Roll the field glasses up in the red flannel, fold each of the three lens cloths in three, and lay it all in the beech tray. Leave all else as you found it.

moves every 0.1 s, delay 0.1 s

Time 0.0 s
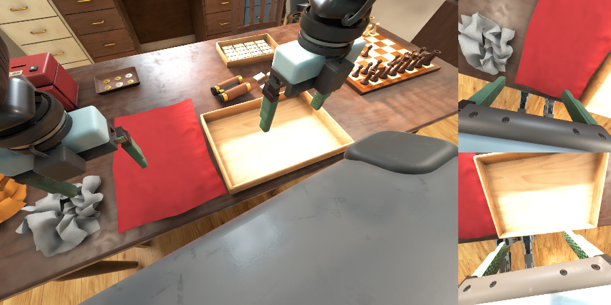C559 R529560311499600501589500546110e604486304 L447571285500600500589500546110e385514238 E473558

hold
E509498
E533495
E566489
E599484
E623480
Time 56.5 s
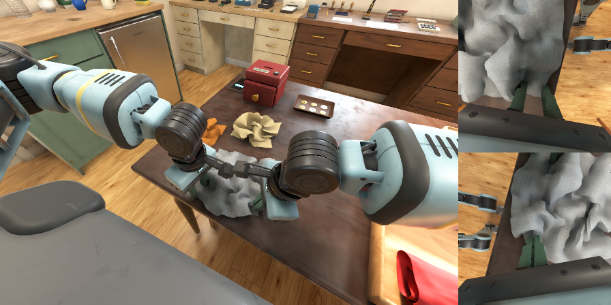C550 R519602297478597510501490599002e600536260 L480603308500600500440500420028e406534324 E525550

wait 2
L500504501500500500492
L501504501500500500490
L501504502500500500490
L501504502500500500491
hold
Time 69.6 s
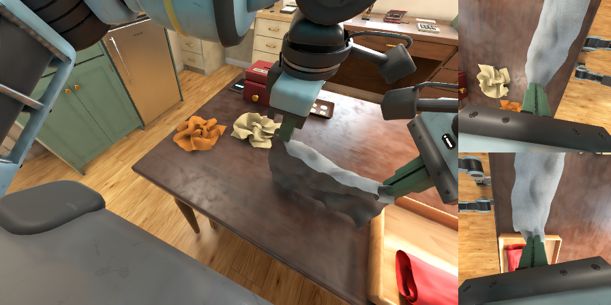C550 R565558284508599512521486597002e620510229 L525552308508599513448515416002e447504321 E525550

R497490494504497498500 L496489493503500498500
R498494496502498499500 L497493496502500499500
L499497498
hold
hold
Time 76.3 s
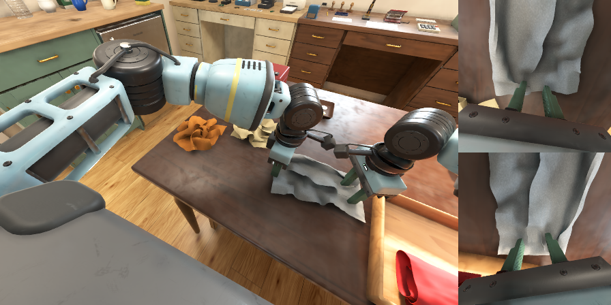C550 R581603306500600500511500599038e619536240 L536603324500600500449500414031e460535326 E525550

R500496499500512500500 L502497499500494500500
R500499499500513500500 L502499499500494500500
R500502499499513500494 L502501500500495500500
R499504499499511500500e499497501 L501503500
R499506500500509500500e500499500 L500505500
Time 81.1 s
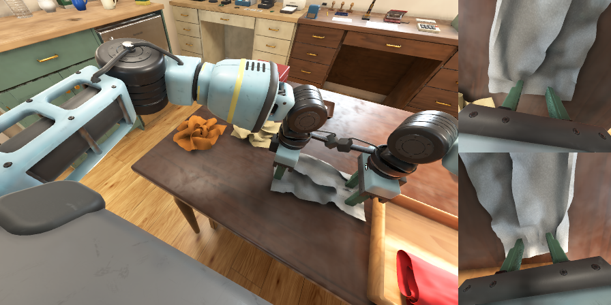C550 R581604304500600501541499591044e620536239 L537603323501600502459502409044e461534326 E525550

R500505500 L502500506
L502503504
L502504501
L501504500e502498499
L500505500
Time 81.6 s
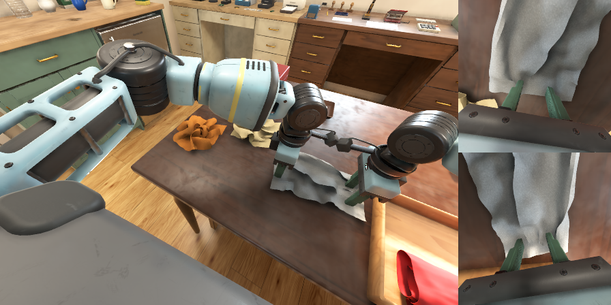C550 R581604304500600501541499591044e620536239 L538603325501600502459502409044e462534326 E525550

L500506500
hold
hold
R500505501501500500494 L500506501500500500494
R501505502501500500490 L501506502500500500490
hold
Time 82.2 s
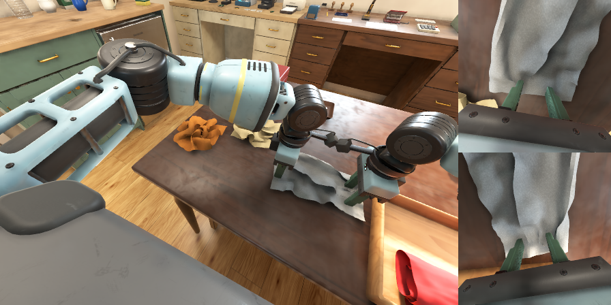C550 R581604305500600502541498591034e620536239 L538603325501600502459502409034e462535326 E525550

R502505503500500499492 L500506502500500500492
L501506503
R502505503500500500495 L500506503500500500495
hold
R501505502501500500494 L500506502500500501494
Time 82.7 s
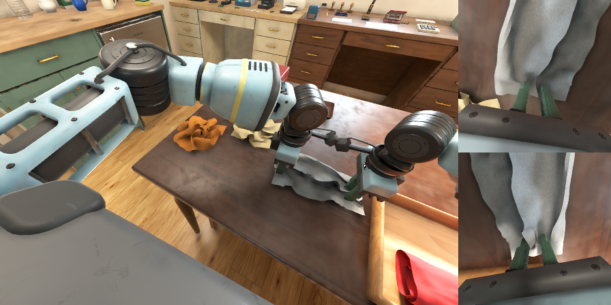C550 R582605306501600501541499591022e619536240 L539603326502600502459503409022e462535326 E525550

R501505503 L500506503
R502505503500500500494 L500505502499500500494
L500505503
R501505502500500500496 L500506502500500500497
R502505502 L500506503
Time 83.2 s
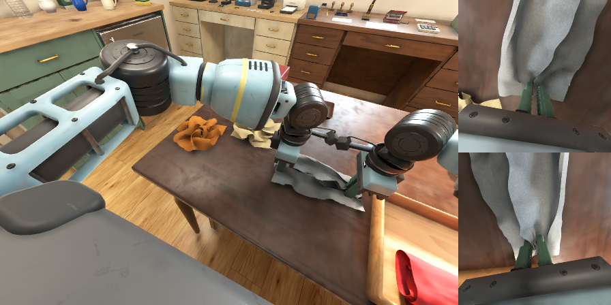C550 R582605307501600502541498591006e619536240 L539603327502600502459503409008e463535326 E525550

R502505502 L500506503
R502505503 L501506503
L501506503
hold
R501505501
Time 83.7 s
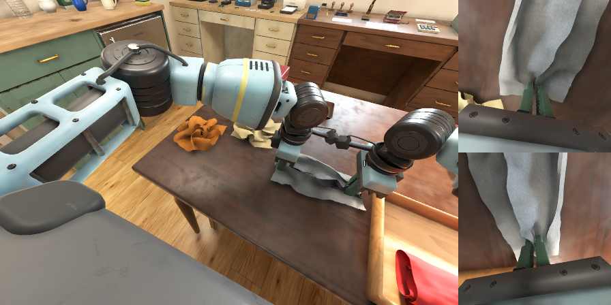C550 R582605307501600502541498591006e619537241 L540603328502600503459503409008e463535326 E525550

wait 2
R501502501 L499503501
R501500501 L499501501499501501500
R501499501500501500500 L500500501
R500497500500502500495 L500498500500501500495
R500493499 L500493500500501500500
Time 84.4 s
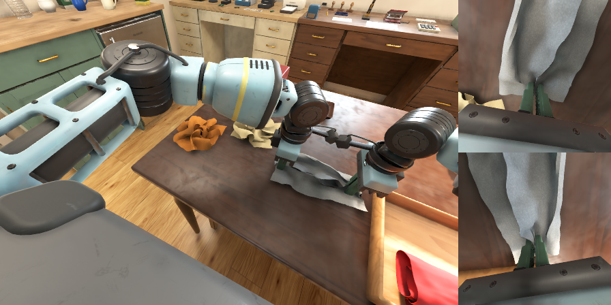C550 R582604307501600502542498591004e618536240 L539603328501600502458502409006e463535325 E525550

R500487499500501500500e501492498 L500487500500502500500
R501481499500502500500e501486497 L501481499
R501475498499502500500 L502475499499502500500
R502472497499502501500 L502472499499502500500
R502472497 L502472498
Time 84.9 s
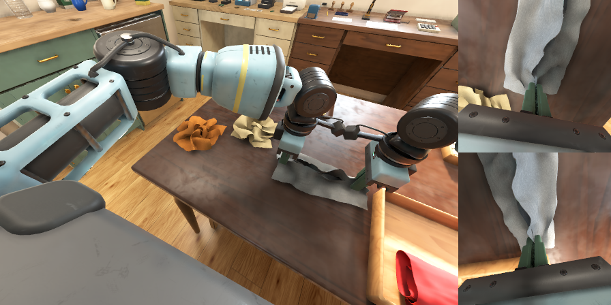C550 R583596307501600501544498590003e619531240 L540595328501600501456502410002e463531325 E525550

R502474497500502500500 L503475498500502500500e503484497
R502478496 L503478498
R504482495499502500500 L506482497500502500500
R508486493 L509487494499502501500
R513487490500502500500 L514487492499502501500
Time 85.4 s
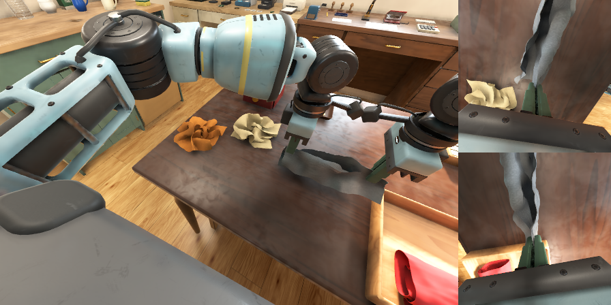C550 R584584305500600501547499588003e620526237 L542583327501600501453501412002e464525324 E525550

R516488487500502500500 L518487491500502500500
R518488486 L520488489
R519490486499501500500 L520490489500501500500
R518492486499502500500 L519492490500502500500
R516493488 L517493491
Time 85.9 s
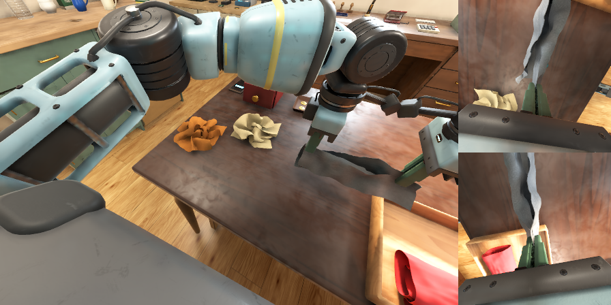C550 R593577297500600500550500586003e625525227 L552576321500600500450500413002e476523318 E525550

R513494491500501500500 L513495493500501500500
R509496494500501500500 L509497496
L504499498
R501500499 L501500499
hold
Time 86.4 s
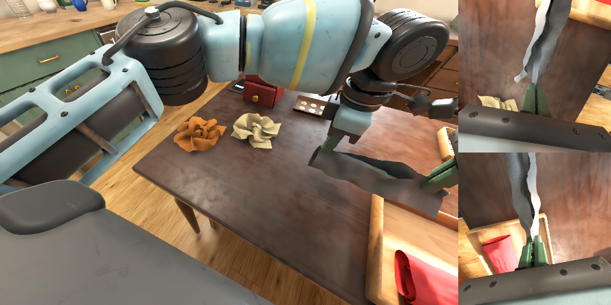C550 R598574294500600500552500586003e627525223 L557574318500600501449500414002e480523315 E525550

hold
hold
hold
hold
B500499500
